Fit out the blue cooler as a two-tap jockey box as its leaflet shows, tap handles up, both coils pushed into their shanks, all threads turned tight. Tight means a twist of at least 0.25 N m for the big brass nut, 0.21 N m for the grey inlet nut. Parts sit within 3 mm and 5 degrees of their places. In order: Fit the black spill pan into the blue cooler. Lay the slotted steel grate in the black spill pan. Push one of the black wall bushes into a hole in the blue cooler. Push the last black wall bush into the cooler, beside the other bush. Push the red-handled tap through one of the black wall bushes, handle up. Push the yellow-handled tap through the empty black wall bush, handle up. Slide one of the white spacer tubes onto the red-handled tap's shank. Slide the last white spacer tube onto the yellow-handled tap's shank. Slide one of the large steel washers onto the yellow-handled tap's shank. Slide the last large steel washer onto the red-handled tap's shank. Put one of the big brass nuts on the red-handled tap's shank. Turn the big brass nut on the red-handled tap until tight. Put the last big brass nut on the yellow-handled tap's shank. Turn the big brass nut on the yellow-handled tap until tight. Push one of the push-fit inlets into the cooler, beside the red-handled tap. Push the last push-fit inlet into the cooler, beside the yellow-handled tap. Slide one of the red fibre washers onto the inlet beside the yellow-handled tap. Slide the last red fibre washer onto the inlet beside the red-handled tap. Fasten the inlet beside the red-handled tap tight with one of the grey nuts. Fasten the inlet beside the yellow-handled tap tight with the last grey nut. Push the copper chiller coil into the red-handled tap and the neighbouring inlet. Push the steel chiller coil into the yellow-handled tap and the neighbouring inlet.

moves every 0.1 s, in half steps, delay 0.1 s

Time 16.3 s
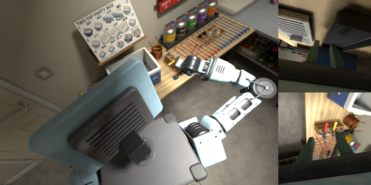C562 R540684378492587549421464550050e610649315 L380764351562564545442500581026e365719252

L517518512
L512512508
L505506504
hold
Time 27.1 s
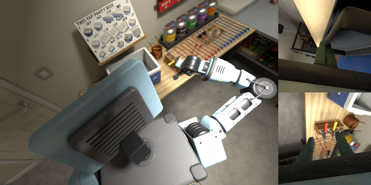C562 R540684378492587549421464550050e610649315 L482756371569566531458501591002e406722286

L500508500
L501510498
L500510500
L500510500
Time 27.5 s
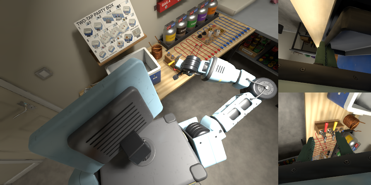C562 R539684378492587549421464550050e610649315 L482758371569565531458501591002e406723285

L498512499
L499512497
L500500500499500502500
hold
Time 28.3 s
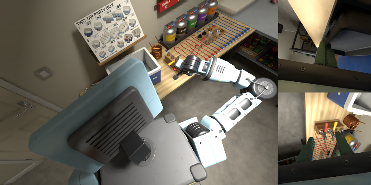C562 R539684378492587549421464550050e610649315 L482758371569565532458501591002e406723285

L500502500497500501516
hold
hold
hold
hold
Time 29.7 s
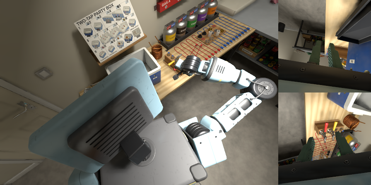C562 R540684378492587549421464550050e610649315 L488744354569564532458501591018e400727278

hold
hold
hold
hold
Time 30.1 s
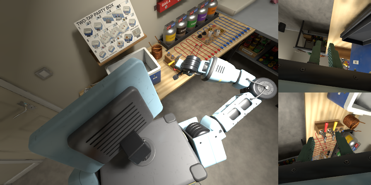C562 R540684378492587549421464550050e610649315 L488744353570564532458501591018e400727278

B501502505
B505507518
B510514536
L495502502500500500500 B514520551
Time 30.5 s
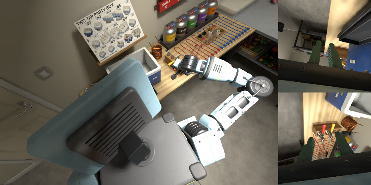C562 R526684383488586549418464544050e603649323 L476743354567565537451501587018e395727275

B516523559
B515523557
B512519547
B508512531
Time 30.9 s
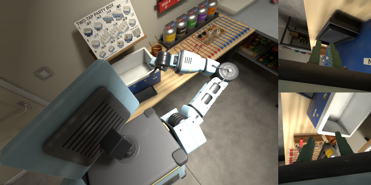C562 R494684390482587546412465532050e578649344 L449744355561564546439501580018e381727262

B503504513
hold
hold
hold
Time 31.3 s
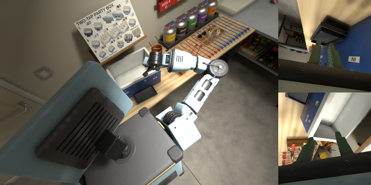C562 R491684391481587546411464530050e574649347 L447743354560565547438500578018e379727261

L496500500
hold
hold
hold
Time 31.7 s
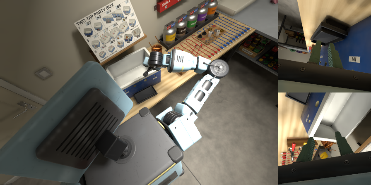C562 R490684391481587546411464530050e574649347 L446744354560565547438501578018e379727261

hold
L500500500
R495504498500498500500 L493498497500498500500
R474518484502492496500 L471488482498492504500
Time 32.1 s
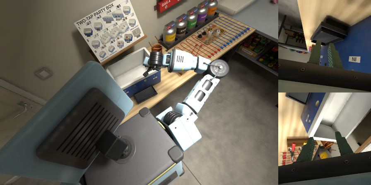C562 R490684391481587546411464529050e574649347 L446743354560565548437501578018e379727260

R451536469502486495497 L443478465496486509500
R427552453502480492500 L415468450494482513500
R411562444502474490500 L397462442492476514500
R407564440502472490500e417472548 L392460438492474514500
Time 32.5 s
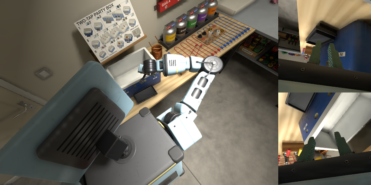C562 R476695382479587545406470516047e564646354 L429737344547571552427498568018e368725251

R408566441502472490500e401476547 L391460435492474514500
R408566441505472489500e392488548 L391460435492476514500
R407568440505472489496e379496544 L391458435491476516500
R407566440502472490500e379500535 L389456434493474516500
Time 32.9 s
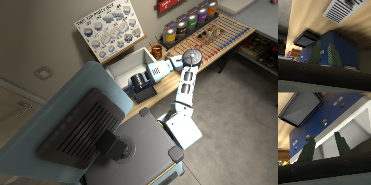C562 R456709369478587543403477495047e540642364 L405729331529578555416493554018e355720239

R408566441502472490494e372510525 L390458432493474515500
R408564441502472490500e372520516 L392458433492474514500
R408566441502472490500e374528506 L392458433489474515500
R408564441502470490500e375530494 L390454432491474516500
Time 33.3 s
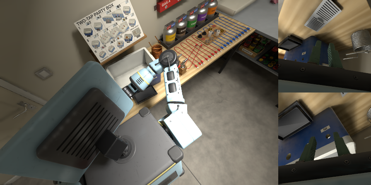C562 R436723356476589540404485474041e512646368 L382720316509583554408486537018e343710226

R409566439502472490497e380534485 L388456431493474515500
R409566439504472491500e383540477 L391458430492474514500
R408566441504472491500e389542469 L393458431492474514500
R410566441502472490500 L393458431491474516500
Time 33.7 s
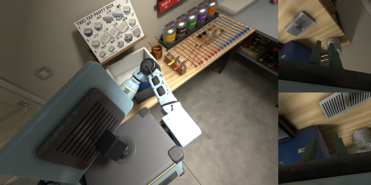C562 R416738343475590536411494455038e486655363 L358711302490586549404478520018e336697210

R413560445504474491500 L390454432493476516500
R430548455503478493500 L391456430492476514500
R451534469502484495497 L397458433492476514500
R475516487501492498497 L420466448494480513500
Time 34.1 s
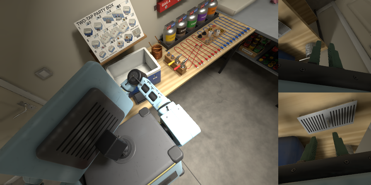C562 R401748333475591534419500441036e470662354 L334702287473587541405468504018e334682194

L444474463496486509500
L473486481498492504500
L492496494
hold
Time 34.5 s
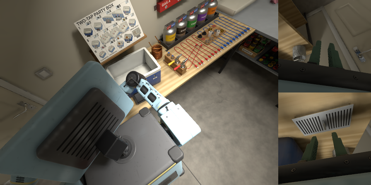C562 R400749333475591534420500440035e469663354 L327699282467587537406465498018e334675189

hold
hold
L500500500
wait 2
R497516501
R496534505500502500495
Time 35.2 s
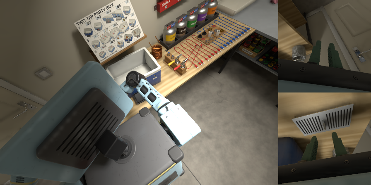C562 R400750333474591534420500440035e469664354 L327699282466586537406465498018e334675189

R491546509
R486550516
R488544517
R492534514500500500495
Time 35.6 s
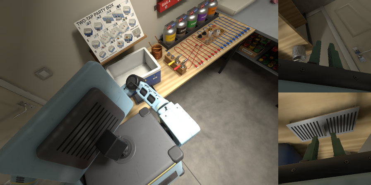C562 R397760336475591534420500441030e467671352 L327699282467587537406465498018e334675189

R493528510
R493524510
R495520506
R496514505
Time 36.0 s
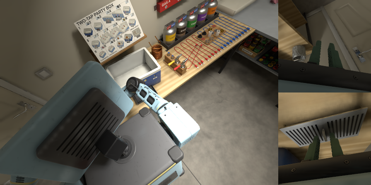C562 R396766338475591534419500441025e466675351 L327699282467587537406465498018e334675189

R497506503
hold
hold
R501500498500500500475
hold
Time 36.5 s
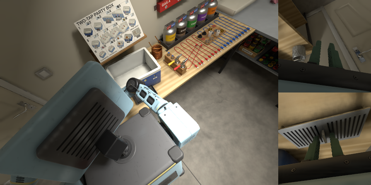C562 R396767338475591534420500441025e466675351 L327699282467587537406465498018e334675189

R500500500
hold
hold
hold
R500490500
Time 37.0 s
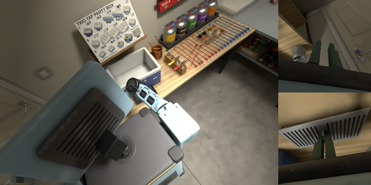C562 R396767338475591534420500441005e466675351 L327699282467587537406465498018e334675189

R500474500
R500442500
R503414499496500500500
R512396497488504501500
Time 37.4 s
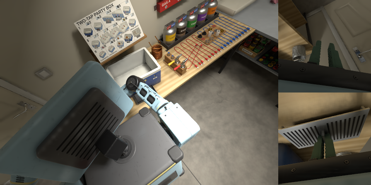C562 R396752338475591532419498441005e468668353 L327699282467586537406465498018e334675189

R522392495482506501500
R534390498475508502500
R547394504474508504500
R570414519479508503500e596448540
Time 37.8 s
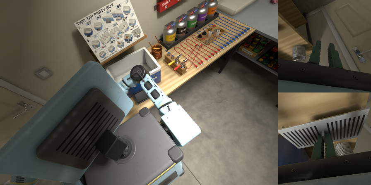C562 R403732338474595520417488446005e481654361 L327699282467587537406465498018e334675189

R592440535484508501500e610460537
R603462549488506501500e623476534
R609480554494506499500e626490527
R612490558498506499500e629498517
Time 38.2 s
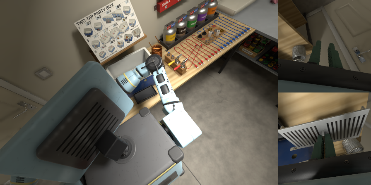C562 R427722348473596513414483452005e507648368 L327699283467587537406465498018e334675189

R611494560500504500500e630500504
R610500561500504500500e632504494
R610504561502504501500e628508484
R609508561504504500500
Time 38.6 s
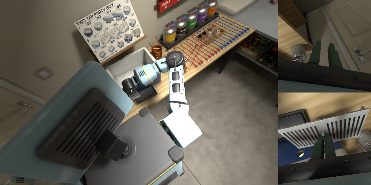C562 R447722360473595514413482453005e535649367 L327699282467586537406465498018e335675189

R607514560508506497500
R600532561517506492500
R587550560527506490500
R562556546528504491500
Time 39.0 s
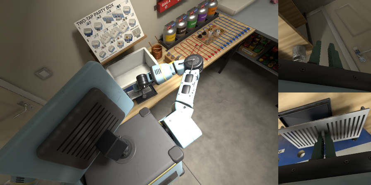C562 R469728372477594526411491455005e555655361 L327699282467587537406465498018e334675189

R534548531526504492500e504516500
R515528516516502494500
hold
R500500500
